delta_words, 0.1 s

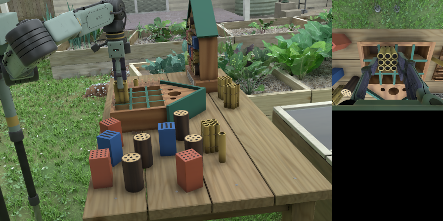R -187 350 1184, -1 100 0, -9 -1 100, 48. Base. Camera 505, -3 37 93, 100 7 0

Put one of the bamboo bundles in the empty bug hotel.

R down 28 tipaway 0 close 9
